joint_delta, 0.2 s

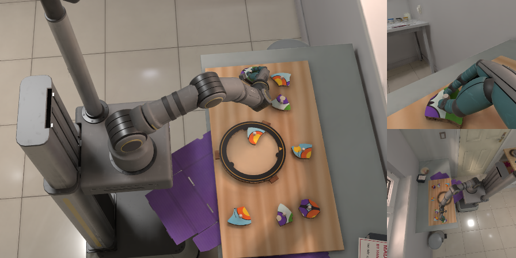R joints -17 69 6 79 -88 -43 101, 484 349 795, -43 62 -66, 82 57 0, 2, tips 13 28 104, 14 48 106, 6 37 59. Torso joints 567. Base. Camera 247 -712 2503, 0 44 -90, 100 -7 -3

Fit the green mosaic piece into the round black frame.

R500488499508498499505498t500504499i500496499m500500500 B500500500
